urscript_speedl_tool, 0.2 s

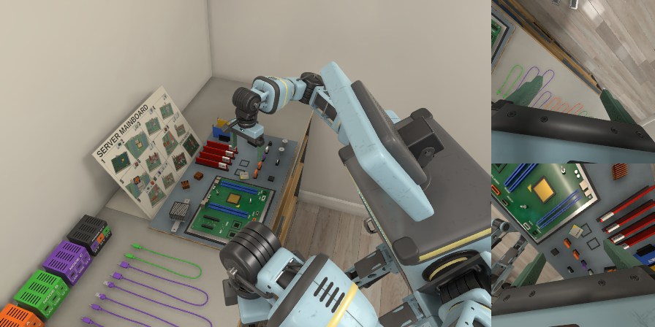R 7 807 907, 1 100 -4, -76 3 65, 110. L 10 648 269, 0 100 0, 18 0 -98, 110. Base. Camera 947, 0 69 72, 100 0 0

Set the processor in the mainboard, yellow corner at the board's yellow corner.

speedl(in_tool([0.022, 0.004, 0.005, -0.08, -0.09, 0.17]), a=5) # right
rq_move(0) # right
speedl(in_tool([0.000, 0.000, 0.000, 0.00, 0.00, 0.00]), a=5) # left
rq_move(0) # left
set_base([0.000, 0.000, 0.00])
